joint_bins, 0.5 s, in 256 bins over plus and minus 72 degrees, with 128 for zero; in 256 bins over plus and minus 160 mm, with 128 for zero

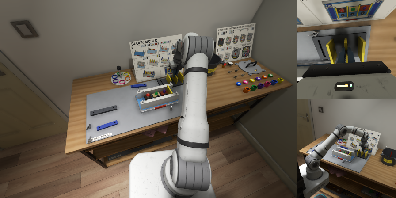R joints 12 49 72 0 59 -24, 710 -136 73, 0 0 -100, 21 -98 0, 7. Torso joints 452. Base. Camera 0 142 678, 63 -6 -77, -10 -99 0

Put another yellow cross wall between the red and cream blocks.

127 121 128 128 135 129 0 128 128 128 128
